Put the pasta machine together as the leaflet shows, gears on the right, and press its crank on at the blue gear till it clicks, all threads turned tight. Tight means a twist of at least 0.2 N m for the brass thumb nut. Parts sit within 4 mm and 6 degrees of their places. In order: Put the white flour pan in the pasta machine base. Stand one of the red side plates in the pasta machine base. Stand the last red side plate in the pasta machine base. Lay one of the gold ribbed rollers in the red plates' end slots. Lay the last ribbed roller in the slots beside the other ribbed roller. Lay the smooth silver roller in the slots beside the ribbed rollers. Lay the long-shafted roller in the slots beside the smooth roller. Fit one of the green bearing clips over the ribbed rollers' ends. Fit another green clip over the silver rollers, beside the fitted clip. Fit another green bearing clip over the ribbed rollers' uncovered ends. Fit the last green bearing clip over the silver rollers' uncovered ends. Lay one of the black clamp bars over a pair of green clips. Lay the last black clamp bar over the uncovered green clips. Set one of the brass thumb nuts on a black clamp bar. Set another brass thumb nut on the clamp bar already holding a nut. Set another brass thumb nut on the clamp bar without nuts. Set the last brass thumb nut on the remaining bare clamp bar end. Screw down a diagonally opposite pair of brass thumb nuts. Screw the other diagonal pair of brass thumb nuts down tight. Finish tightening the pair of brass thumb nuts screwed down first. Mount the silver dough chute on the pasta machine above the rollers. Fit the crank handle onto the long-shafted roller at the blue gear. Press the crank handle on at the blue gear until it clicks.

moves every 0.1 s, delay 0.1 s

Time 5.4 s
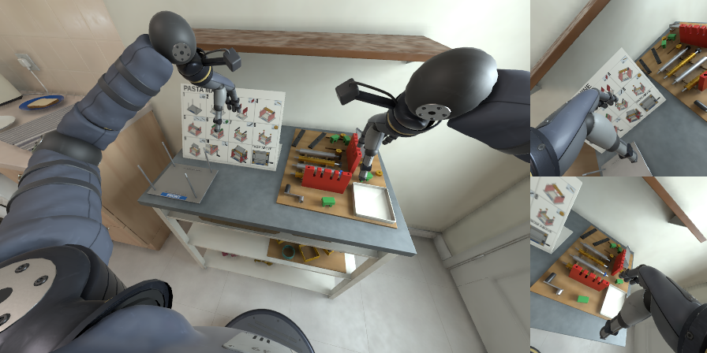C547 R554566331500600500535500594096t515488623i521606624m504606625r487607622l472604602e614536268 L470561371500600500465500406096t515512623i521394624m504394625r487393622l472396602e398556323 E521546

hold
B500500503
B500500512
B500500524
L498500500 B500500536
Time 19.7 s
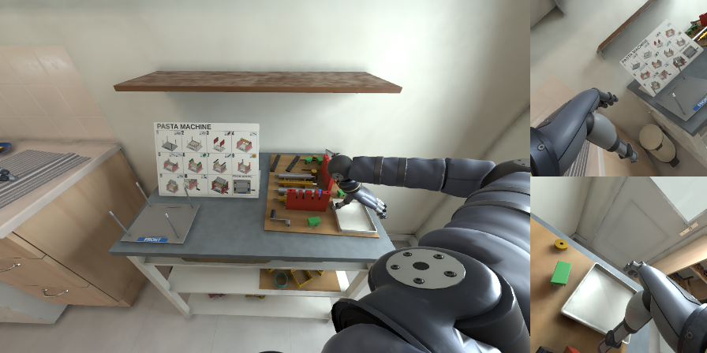C539 R577621356500600500600500491096t515470613i521623613m504624615r487624610l471620590e610550310 L342569321511593536473538412096t515512623i521394624m504394625r487393622l472396602e368566225 E467539

hold
hold
hold
R500500500
L500500499
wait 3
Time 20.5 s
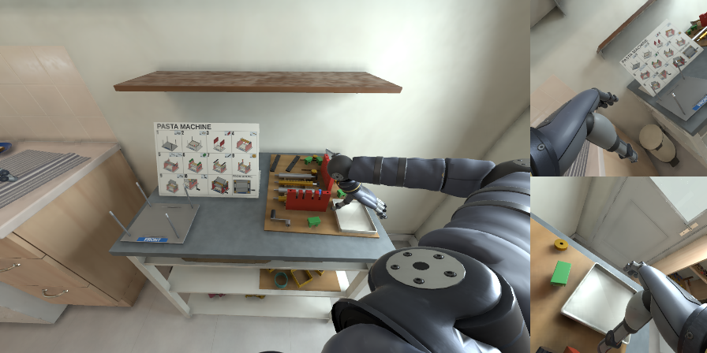C539 R577621356500600500600500492096t515470613i521623613m504624615r487624610l471620590e610550310 L342569321511593536473538412096t515512623i521394624m504394625r487393622l472396602e368566225 E467539

R501507502
R501514503t500504503i500495504m500495504r500495504l501498503
R501516502t500505503i500494504m500494504r500494504l501497503
R500514501i500494504m500494504r500494504l501496504
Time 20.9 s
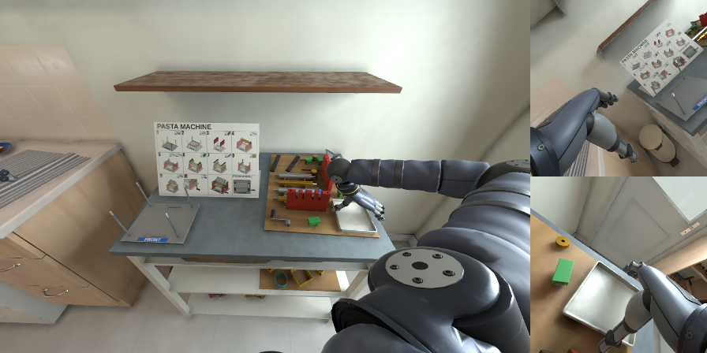C539 R577625357500600500600500492096t515472614i521621615m504621617r487622613l471618591e610551311 L342569321511593536473538412096t515512623i521394624m504394625r487393622l472396602e368566225 E467539

R500508500i500494504m500494504r500494504l500495505
Ri500495503m500495503r500495503l500495504
Rt500502501i500495503m500494503r500495503l500495504
R500500500t500503502i499500500m500494503r500495503l500496503
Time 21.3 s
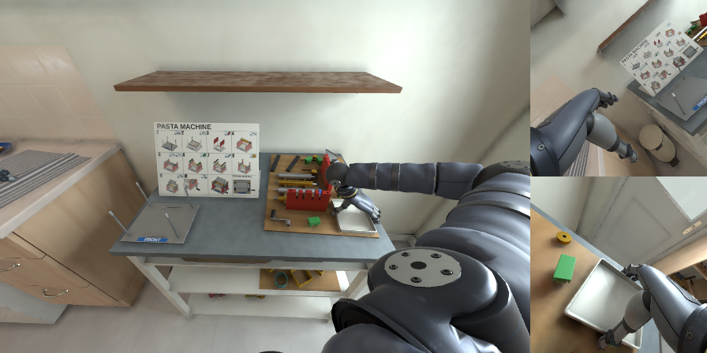C539 R577628357500600500600500492096t515476616i521614620m504614621r488614617l472611597e609552312 L342569321511593536473538412096t515512623i521394624m504394625r487393622l472396602e368566225 E467539

Rt500505503i500501500r500496503l500496503
Rt500499500m500495503r500495503l500496503
Rt500504502i500496502m500498500r500498501l500496503 L500499500
Rt500511504i500492503m500496500r500496501
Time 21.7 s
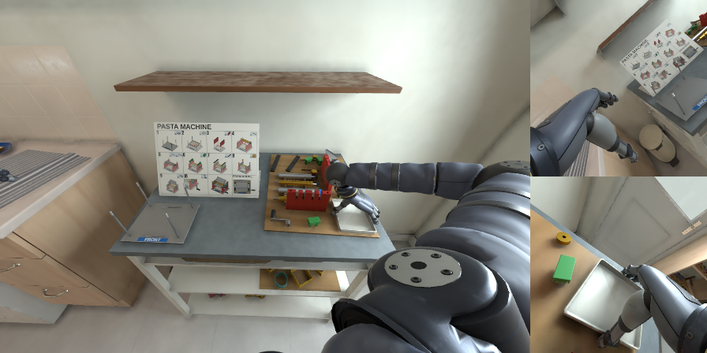C539 R578628357500600500600500492096t515477617i521614620m504611624r488610620l472606601e609552312 L342569321511593536473538412096t515512623i521394624m504394625r487393622l472396602e369566225 E467539

Rt500517505i500490503m500495500r500496501
hold
R500500500t499514504m500494501
R501494500t498512503m500493501
R501486500i500489504
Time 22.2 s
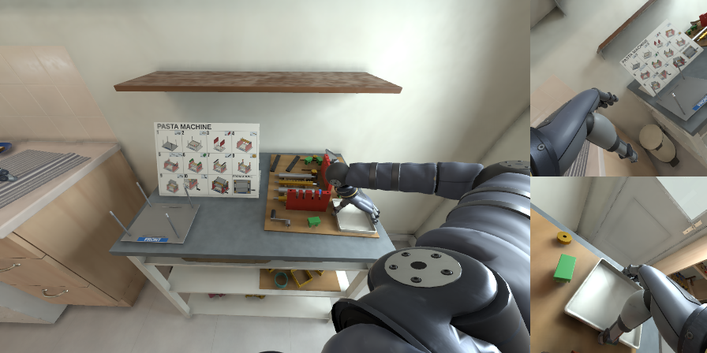C539 R577628357499600500600501492096t516481619i521613620m504612623r487612620l472604602e610552312 L342569321511593536473538412096t515512623i521394624m504394625r487393622l472396602e369566225 E467539

R499473500500499500500
R498462499500497501500
R496452498500494502500t496510502r501494502
R491447498500490504500
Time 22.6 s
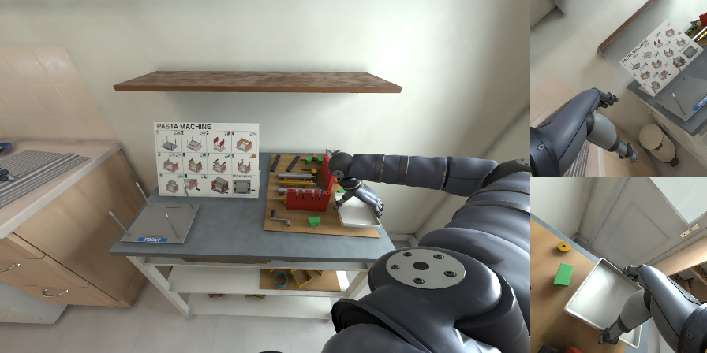C539 R577617357499600500600501494096t516481620i521613620m504612623r487612620l472604602e611549309 L342569321511593536473538412096t515512623i521394624m504394625r487393622l472396602e368566225 E467539

R486450500500485505500
R481457501500481506500
R473466503500479507500
R466472506500478508500
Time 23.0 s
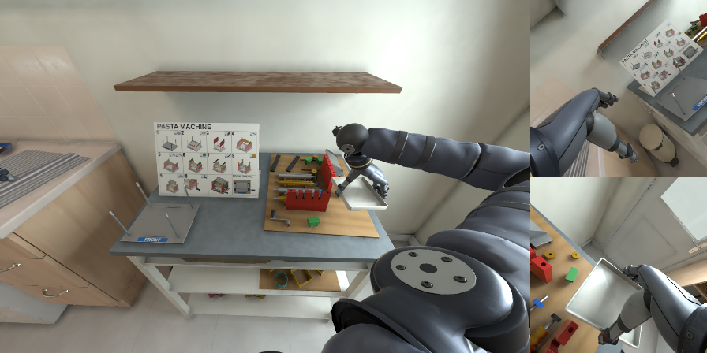C539 R571596357492600499599508515096t516482620i521613620m504612623r488612620l472604602e613545305 L342569321511593536473538412096t515512623i521394624m504394625r487393622l472396602e368566225 E467539

R456480510501477508500
R447486513503477508500t495509502i500488504m500491502
R441492515503478508500e475521536
R439497516504480507500e471519536
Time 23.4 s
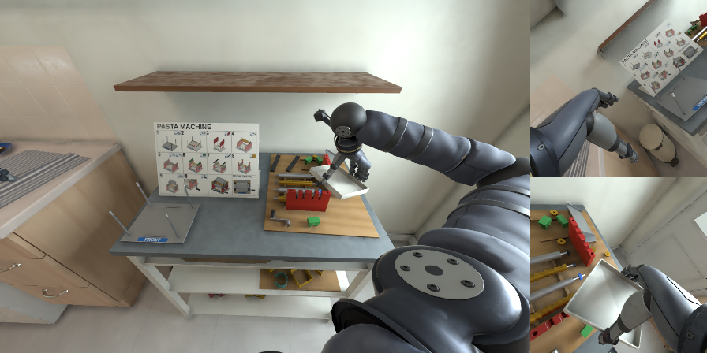C539 R552586361481598496586518548096t515482620i521613620m504612623r488612620l472604602e608551314 L342569321511593536473538412096t515512623i521394624m504394625r487393622l472396602e368566225 E467539

R438501516504482507500e467517534
R439503514504483507500
R438504513504484507500
R438505511504485507500
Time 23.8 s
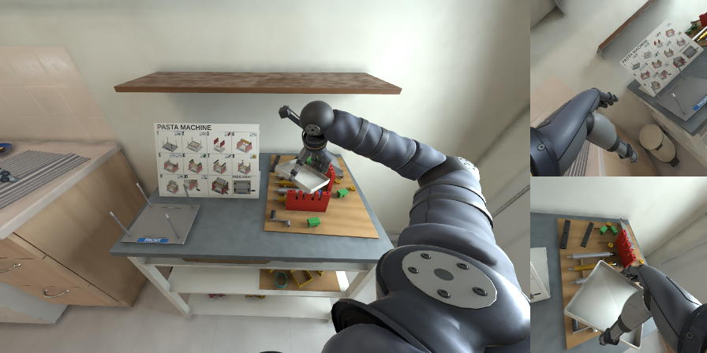C539 R525587367473596495567523571096t514481620i521612620m504611623r488611620l472604602e594560329 L342570321511593536473538412096t515512623i521394624m504394625r487393622l472396602e368566225 E467539

R438505508504484507500t498509502
R438505506503484506500
R437504502503484505500
R436503499503485505500e458508515
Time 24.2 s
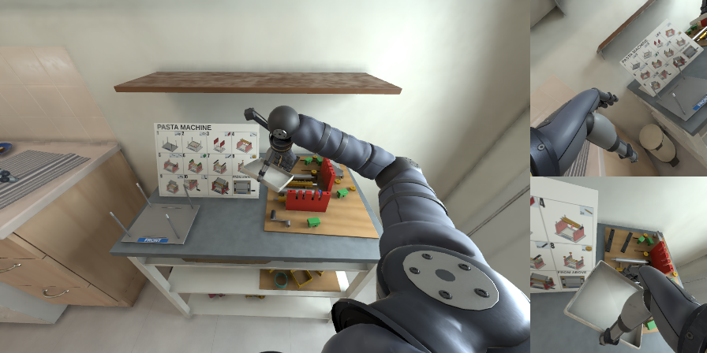C539 R497589371466594492545524586096t514481620i521612620m504611623r488611620l472604602e576567339 L342570321511593536473538412096t515512623i521394624m504394625r487393622l472396602e368566225 E467539

R436502496503485503500e455503514
R437501493503486501500t498508502m501492502r500494502
R437500490503488499500
R436499489504489497500
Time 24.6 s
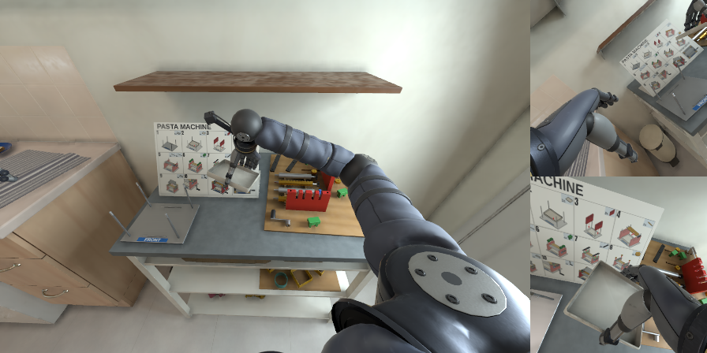C539 R469589370465593487523522595096t514481620i521612620m504612623r488611620l472604602e555568345 L342569321511593536473538412096t515512623i521394624m504394625r487393622l472396602e368566225 E467539

R436498487505491495500
R437498486505492494500
R437499484506493492500e433485490
R437500482506495490500e433477484
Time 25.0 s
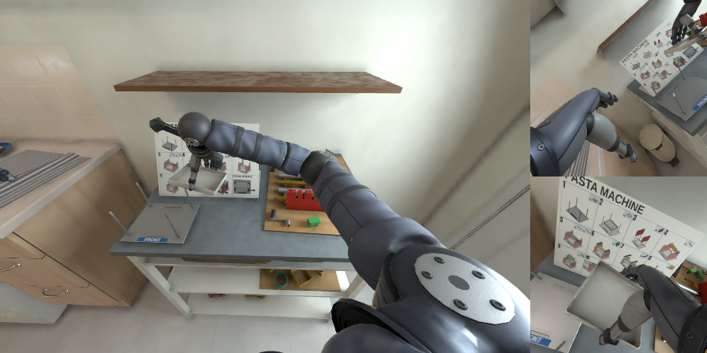C539 R442588364474596488510515598096t514481620i521612621m504611623r488611620l472604602e528566346 L342569321511593536473538412096t515512623i521394624m504394625r487393622l472396602e369566225 E467539

R440500480506496489500e435471478
R445502481506497489500t499508502i499488504e436473471
R456504484506499490500
R467507486505500492500e458489471
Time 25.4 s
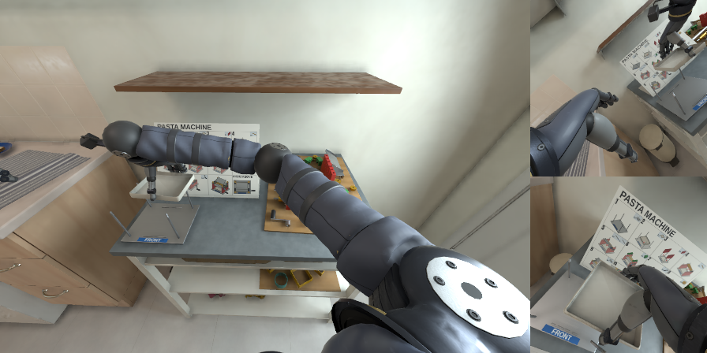C539 R416589356491599495505506600096t515481619i521612621m504611623r488611620l472604602e499556336 L342570321511593536473538412096t515512623i521394624m504394625r487393622l472396602e369566225 E467539

R478511491503500495500e473491478 Le500500499
R487515495502500497500e485493487 Le500500499
R495523498e494502495
R499532500e501510500
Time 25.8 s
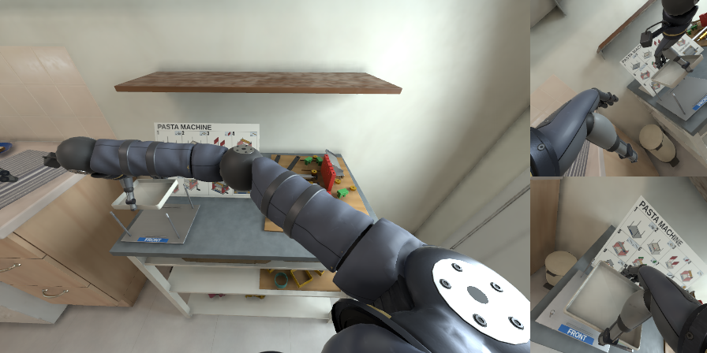C539 R405594352500600500504500600096t516480619i521611621m504611623r488610620l472604602e485552326 L342569321511593536473538412096t515512623i521394624m504394625r487393622l472396602e369566225 E467539

R501539501
R501542501
R500541500
R500538499
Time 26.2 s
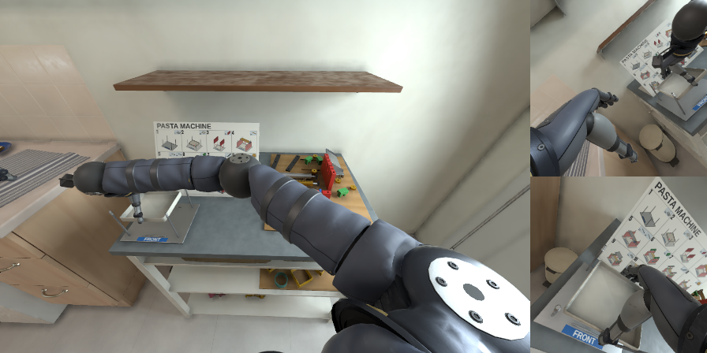C539 R405612352500600500505500600096t516480619i521611621m504611623r488610620l472604602e485560325 L342569321511593536473538412096t515512623i521394624m504394625r487393622l472396602e368565225 E467539

R501529499
R501520499
R500510500
hold
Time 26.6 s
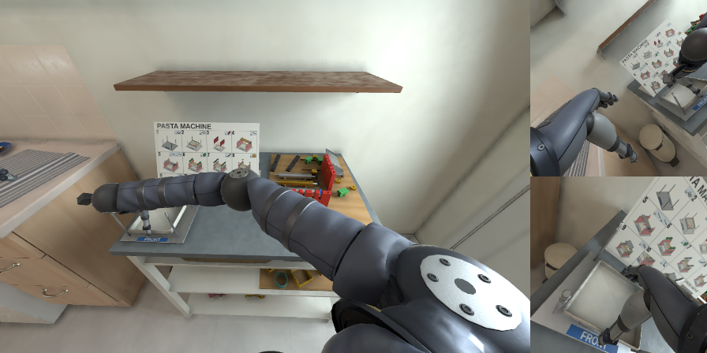C539 R405623352500600500505500600096t516480619i521611621m504611623r488610620l472604602e485565324 L342569321511593536473538412096t515512623i521394624m504394625r487393622l472396602e368565225 E467539

hold
hold
R501499500
Rt497509502i500488504m501492501
hold
